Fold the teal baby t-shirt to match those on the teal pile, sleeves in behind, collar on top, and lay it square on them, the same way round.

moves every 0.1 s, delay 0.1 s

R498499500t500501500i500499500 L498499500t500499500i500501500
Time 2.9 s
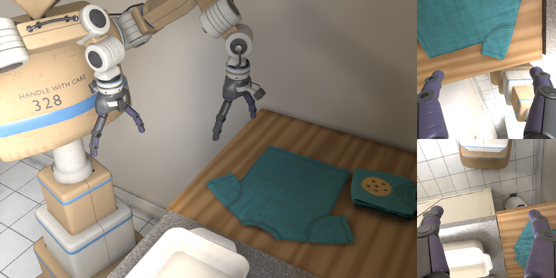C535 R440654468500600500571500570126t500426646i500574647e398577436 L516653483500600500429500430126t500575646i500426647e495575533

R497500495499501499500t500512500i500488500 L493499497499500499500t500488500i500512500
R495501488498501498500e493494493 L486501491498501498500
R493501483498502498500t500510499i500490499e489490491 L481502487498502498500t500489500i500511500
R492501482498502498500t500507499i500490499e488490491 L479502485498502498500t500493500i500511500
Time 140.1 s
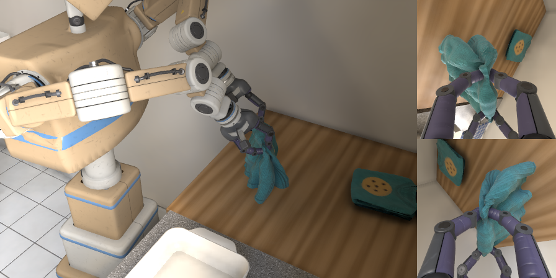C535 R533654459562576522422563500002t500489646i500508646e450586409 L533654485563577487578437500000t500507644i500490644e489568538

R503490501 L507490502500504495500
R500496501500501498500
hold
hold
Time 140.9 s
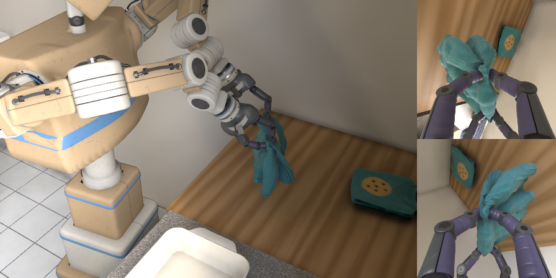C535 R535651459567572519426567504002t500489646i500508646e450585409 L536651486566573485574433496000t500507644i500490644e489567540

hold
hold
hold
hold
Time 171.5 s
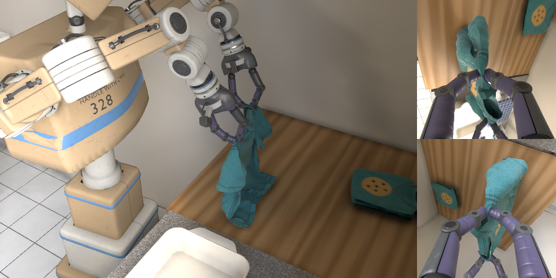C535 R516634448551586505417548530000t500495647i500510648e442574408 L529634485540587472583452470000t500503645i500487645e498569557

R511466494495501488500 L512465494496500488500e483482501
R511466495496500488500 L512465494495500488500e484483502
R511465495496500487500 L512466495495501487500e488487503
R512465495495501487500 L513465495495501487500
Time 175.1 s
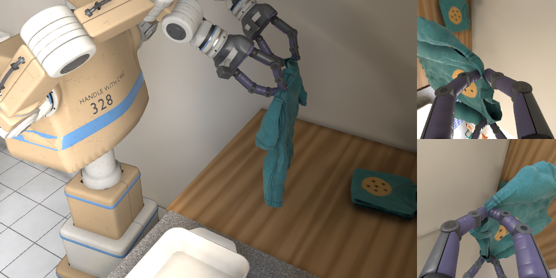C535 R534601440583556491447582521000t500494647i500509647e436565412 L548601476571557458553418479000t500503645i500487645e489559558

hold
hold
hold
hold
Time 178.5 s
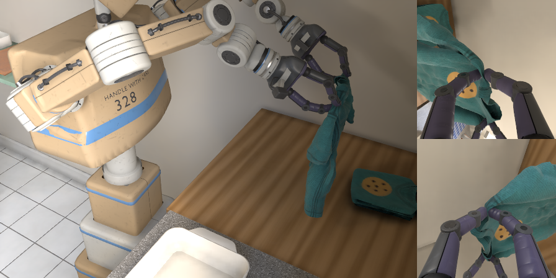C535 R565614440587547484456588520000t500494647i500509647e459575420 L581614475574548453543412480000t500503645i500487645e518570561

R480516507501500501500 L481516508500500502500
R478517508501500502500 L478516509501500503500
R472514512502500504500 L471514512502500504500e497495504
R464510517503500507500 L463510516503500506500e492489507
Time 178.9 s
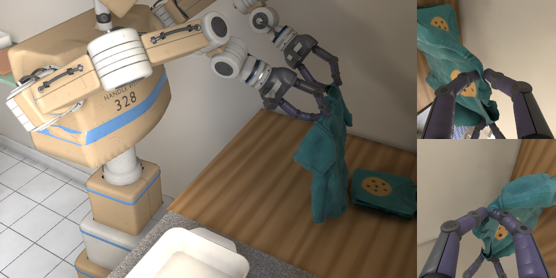C535 R557621443586549485455587521000t500494647i500509647e458575418 L573621478572550452546414479000t500503645i500487645e518569564

R457507519504500508500 L457507519504500507500
R456508519504500508500e492488503 L456508520504500508500
R459512518504501508500 L459512518504500509500
R461517518504501509500e495490507 L461517517505500509500
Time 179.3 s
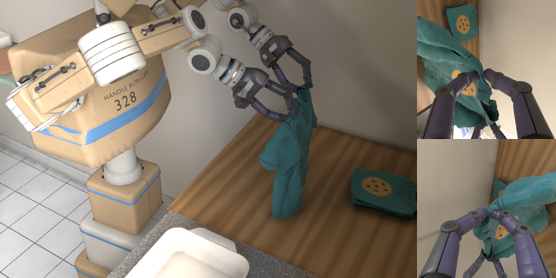C535 R540625452581558488446580526000t500494647i500509647e454571418 L556625486567559455554420475000t500503645i500487645e514564568

R461519518504500510500e493489508 L462519518505500509500
R461520517504500510500e495492507 L462519517505499509500
R463524516504500510500e500497506 L463523516505499510500
R466528515504500510500e500496508 L465528515505500510500
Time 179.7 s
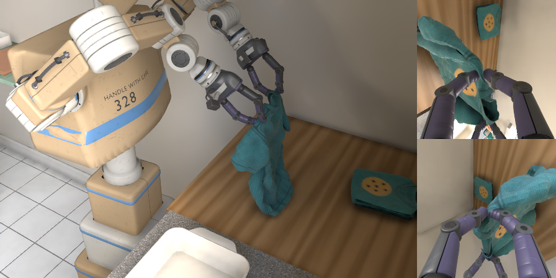C535 R524634459572568492436571530000t500494647i500509647e452567421 L540634494559570459564429470000t500503645i500487645e512562568

R468530514504500511500e502498507 L468531514505500510500
R469531514505500511500e506504505 L469531514505500510500
R471534513505500511500 L471533512505500511500
R474536511505500511500 L474536510505500511500
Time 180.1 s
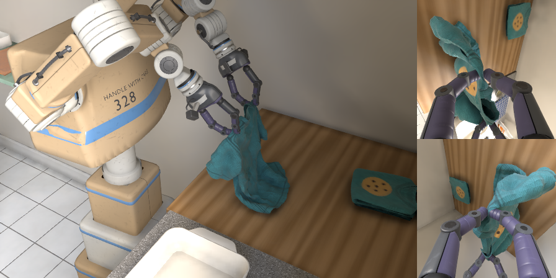C535 R510648466562579496427559535000t500494647i500509647e455568424 L527648500548580464573441466000t500503645i500487645e514564564

R476538510505500511500 L476538510505500511500e512516487
R478538510505500511500 L477538510505500511500e513518487
R481538508504500510500 L481538508505500510500e515522487
R484540507504500509500 L484540507505501509500e517528486
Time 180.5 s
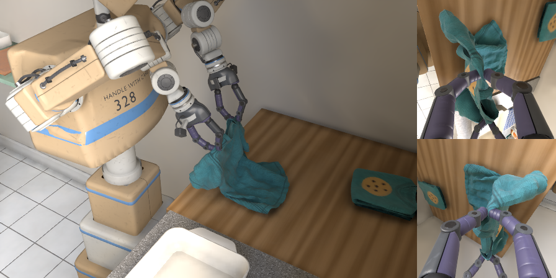C535 R500667470547588503418542539000t500494647i500509647e462577425 L516667505533590471582458462000t500503645i500487645e519572558

R486541506504500509500 L486540506504500509500e518531488
R487537505504500508500 L487537506504500508500e517530491
R491522504 L491523504502500505500e510520495
R496506501501499501500
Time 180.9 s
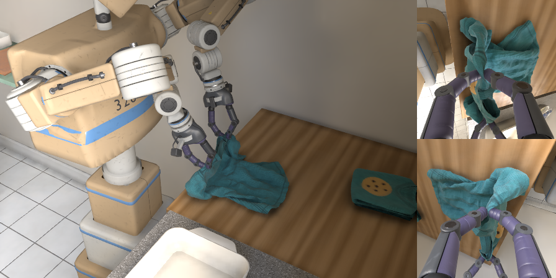C535 R495682473538592507414532541000t500494647i500509647e467588424 L511682507523594476586469460000t500502645i500487645e524583553

hold
hold
hold
hold
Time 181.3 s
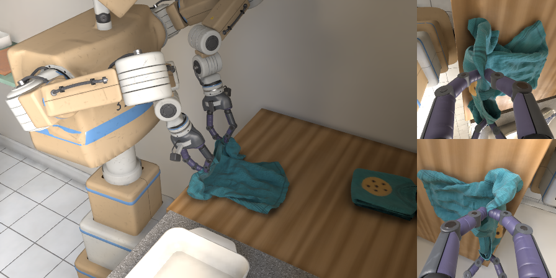C535 R495683473537592508414531540000t500494647i500509647e467588423 L511683507523594476586469460000t500502645i500487645e524583553

L500499499
R499498500
hold
hold
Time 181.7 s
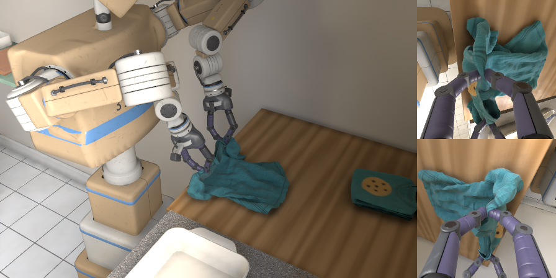C535 R495682473537592508414531540000t500494647i500509647e467588423 L511683507523594476586469460000t500502645i500487645e525583553

hold
R507485495499501498500 L507484496499500498500
R516471491498501495500 L515470492498500495500
R519464491497500494500 L519463490497500493500
R519464491497500493500 L519464490497500493500
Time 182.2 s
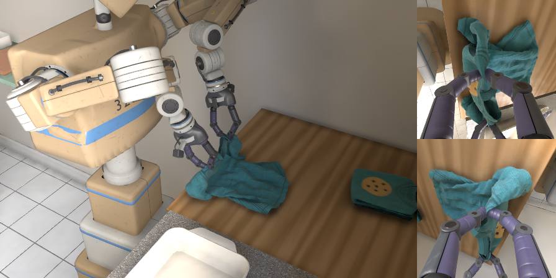C535 R500675470541591506416536540000t500494647i500509647e464582421 L516675505527593474585464461000t500503645i500487645e522577557

R519464490497500493500 L519464490497500493500
R518465490497500494500 L518465490497500494500
R519464490497500494500e486482498 L519464490497500494500e490484512
R520465490497500493500 L519465490497500493500
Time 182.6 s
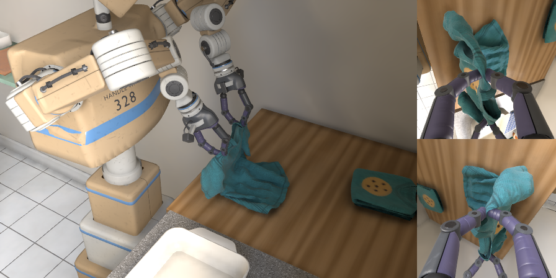C535 R509660466550587502419545538000t500494647i500509647e458574420 L525660500535589470581455462000t500503645i500487645e518570564

R522467489496500491500 L522466489496500491500
R525467488495500490500 L525467488496500490500
R527467487495500490500 L527468487496500490500
R527468488496500490500 L527468487495500490500
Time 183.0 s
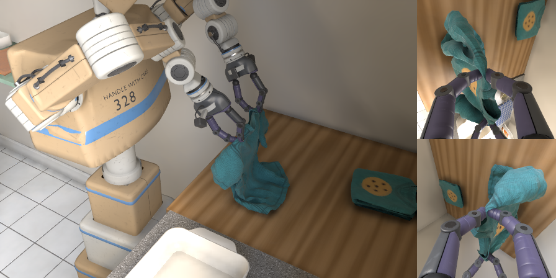C535 R519646461560580497426557535000t500494647i500509647e454569420 L535646495546582465574443465000t500503645i500487645e516566566

R526468488496500490500 L527468487495500490500
R526468487496500490500 L526467487495500490500
R527468487495500490500 L526467487495500490500
R527469487495500490500e497496504 L527469487495500490500e496497499
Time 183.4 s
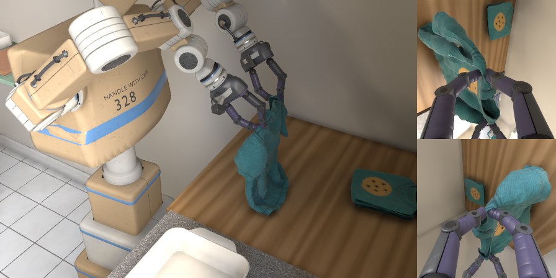C535 R532632455570571492434569531000t500494647i500509647e452567420 L548632489557572460566431469000t500503645i500487645e514564568

R529476486496500491500e501500503 L530476487496500491500
R532481484497500491500e505505501 L532482485496500491500
R533486484497500492500 L533486484496500492500
R533487484497500492500 L533487484496500492500
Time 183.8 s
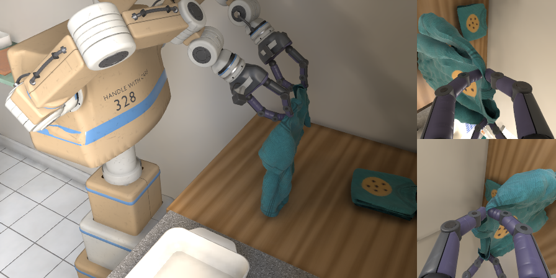C535 R546623448578561488443578526000t500494647i500509647e453568421 L562623483565562456557422473000t500503645i500487645e515565565

R533486484497500492500 L532487484496500492500
R531487485497500492500 L531487485497500492500
R523494488497500494500 L524494488497500494500
R515501492498500496500 L515501492
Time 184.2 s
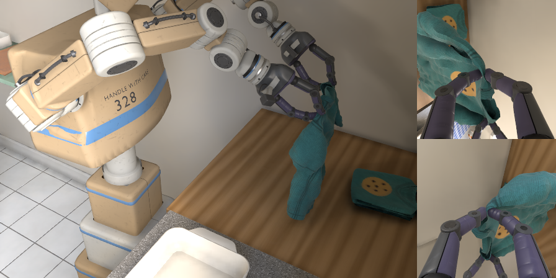C535 R560618442584552486451584523000t500494647i500509647e457572422 L576617476571553454548416477000t500503645i500487645e518569561

R512505495499500497500 L511505494498500497500
R510505495499500497500 L510505495
R506507497 L506507496
R501509499 L502509498
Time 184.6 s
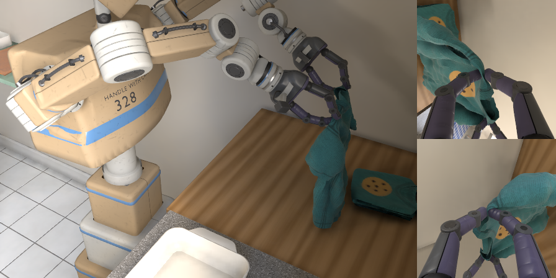C535 R566620439586549485454586521000t500494647i500509647e459575422 L582620474573550453546414479000t500503645i500487645e520573559

R499510500 L499510499500500499500
R499511500 L498510500
R499510500 L499511500
R499510499 L500510500
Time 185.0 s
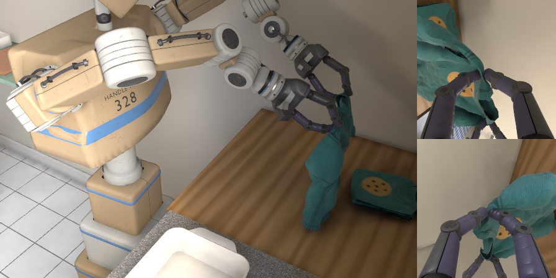C535 R566625439586549485455587521000t500494647i500509647e461577421 L582625473573550453545413479000t500503645i500487645e521575558

R499506499 L499505500
L498501500e500500497
hold
hold
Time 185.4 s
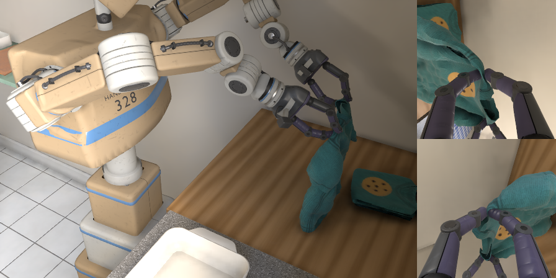C535 R567627439586549485455587521000t500494647i500509647e461578420 L583627473573550453545413479000t500503645i500487645e521575558

hold
hold
hold
R498498501
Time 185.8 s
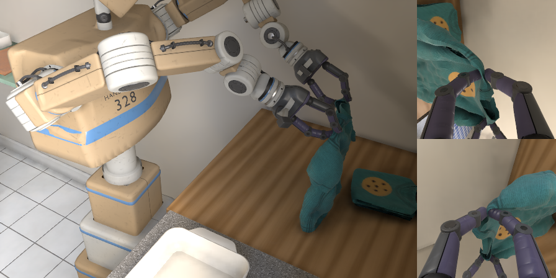C535 R567627439586549485455587521000t500494647i500509647e461578420 L583627473573550453545413479000t500503645i500487645e521575558

hold
hold
hold
hold
R485498506501500501500 L486498506500500501500
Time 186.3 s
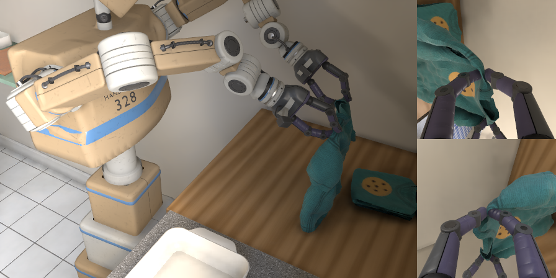C535 R566627439586549485455587521000t500494647i500509647e461578420 L582627473573550453545413479000t500503645i500487645e521575558

R472498512502500502500e492489499 L472497513501500503500
R466497515501500503500 L466496516502500503500
R465498515501500504500 L466498516502500503500
R465502515502500505500 L465503515502500505500
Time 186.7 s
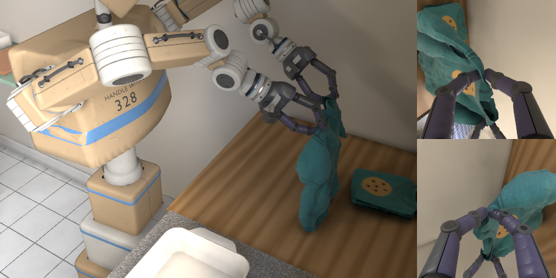C535 R556627444585551486452585522000t500494647i500509647e456573420 L572627478571553453548415477000t500503645i500487645e519571563

R465507516503501506500 L464506515503500506500e492489505
R464508516503501507500 L464508516503500507500e491489504
R463509517503500507500 L463509517504500507500
R464512516503500507500 L464512516504500507500
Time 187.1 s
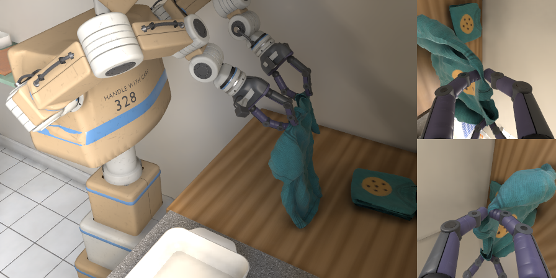C535 R539631452579560488445579526000t500494647i500509647e453569420 L555631486565561456556421474000t500503645i500487645e515566566

R466516515503500508500 L466516515504500508500
R466518515504500509500e499497504 L466518515504499508500
R467518515504500508500e499497504 L467518514504499508500
R468521514504500509500 L468521514504500509500
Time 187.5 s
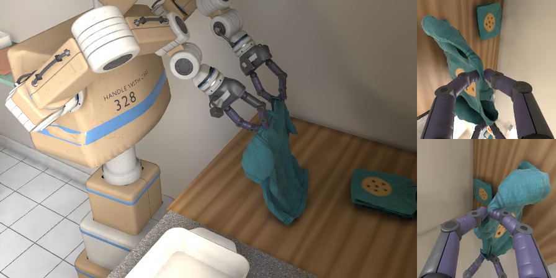C535 R527637457573568491437572530000t500494647i500509647e453567422 L543638492560569459563428471000t500503645i500487645e514564565

R470525513504500510500 L470524513505500510500
R471527513504500511500 L471526513505500510500
R473526512504500510500 L472526512505500510500
R475528511505500509500 L474529511504500510500e506507492
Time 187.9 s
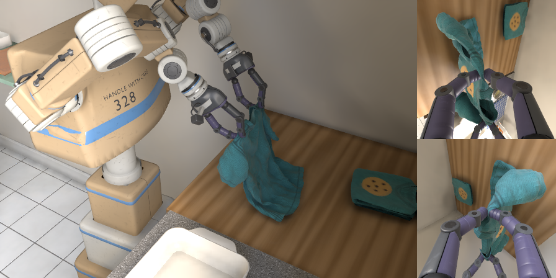C535 R514649463563578495428561534000t500494647i500509647e455569423 L530649498549579464572439467000t500503645i500487645e515565563

R477531510504500509500 L477531510504500509500
R478533510504500509500 L478532509504500508500
R478533510504500509500 L479533509504501508500
R481533508504500508500e512519501 L481534508504500508500
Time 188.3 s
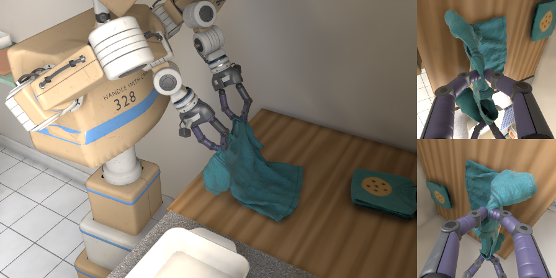C535 R503665468551586501420547538000t500494647i500509647e461576424 L519665503537587469580453463000t500503645i500487645e518571557

R484535507503500507500 L484534507504500508500
R486535506503500506500 L486534506503500507500
R487534505503500506500 L487534505503500506500
R490534504503500505500 L490534504502500505500e511527489
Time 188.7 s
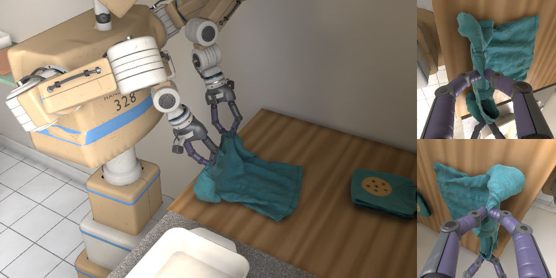C535 R498679471544590504417538539000t500494647i500509647e467586425 L514679505529592473584462461000t500503645i500487645e523582551

R492533503502500504500 L492533503501500504500
R493534502501500503500 L493534503501500503500
R494531502501500503500 L494531503502500503500
R496519502 L496520502
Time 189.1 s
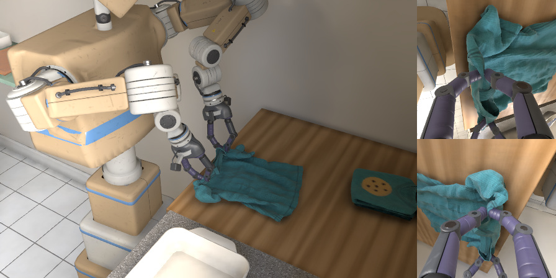C535 R495694472538592507414532540000t500494647i500509647e471599425 L511694507524594475586468460000t500503645i500487645e527594547

R498506501
hold
hold
hold
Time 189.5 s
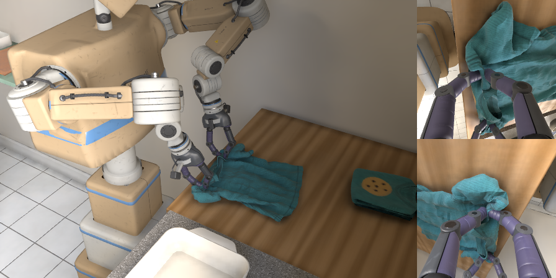C535 R494697472537593507414531541000t500494647i500509647e472600425 L510697507523594476586469460000t500503645i500487645e528596547

hold
R492498502502500504500 L493498503501500503500
R486497505504500507500 L486497506503500507500
R483497506504500508500e497497492 L484497508504500509500
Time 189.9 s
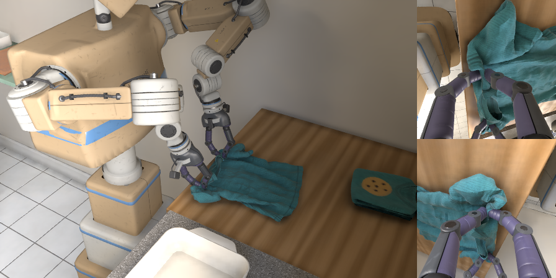C535 R492697473533594510413526541000t500494647i500510647e471600423 L508697508518596478588474459000t500503645i500487645e528596548

R482497506504500509500 L484497509504500509500
R483497506504500509500 L484497509504500509500
R485498506504500508500 L484497507504500508500
R490498504503500505500 L490498504503500505500
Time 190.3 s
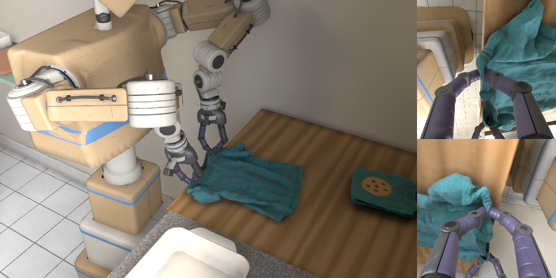C535 R484696476520597516410511543000t500495647i500510648e470600420 L501696512505599484590489458000t500502645i500487645e529595551

hold
R498499500
hold
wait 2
R497499501t500533477i500454464 L497499501t500472480i500542472
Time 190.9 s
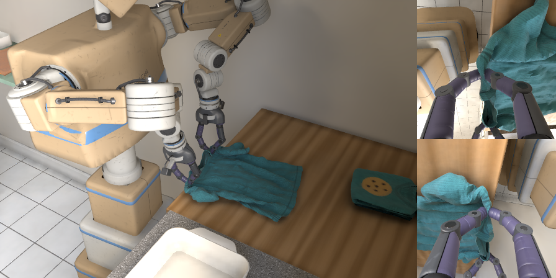C535 R484696476519597516410510543000t500495647i500510648e470600420 L501696512504599485590490458000t500502645i500487645e529595552

R496499501500500501500t500517488i500471481 L496499502500500501500t500488491i500526486
R495499501500500502500t500492497i500500496 L495499502501500502500t500512499i500501498
R496499501501500502500t500480499i500517499 L496499502t500524501i500487501
R496499502t500478500i500521500 L496499502501500501500t500524502i500483503
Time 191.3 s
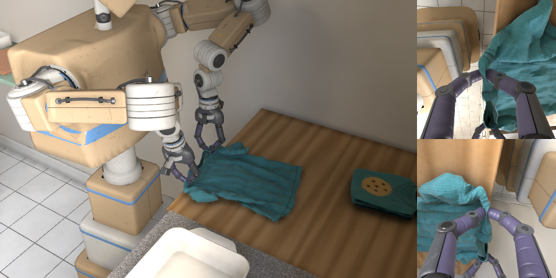C535 R482696477517597517410508543007t500487645i500510645e470600419 L499697513503599486590492458010t500513644i500487644e529596552

R495497501501500501500t500484501i500518502 L496497502
R495490500t500495501i500507501 L496490503500500502500t500505500i500494501
R496482500500500501500 L497482503t500499500
R496479500500500501500t500502500 L498479503501500501500e496481510
